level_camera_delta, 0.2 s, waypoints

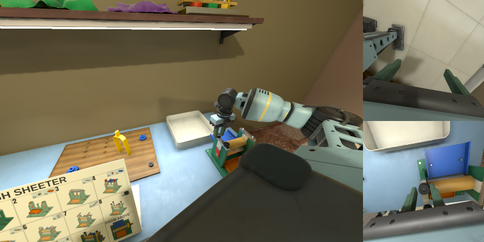R 196 433 473, 0 100 1, 92 0 40, 33. L -258 1029 -283, 1 100 0, -83 0 -55, 110. Base. Camera 1446, 0 59 81, 100 0 0

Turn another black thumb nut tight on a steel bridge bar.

R500500500500449499500 B500500500
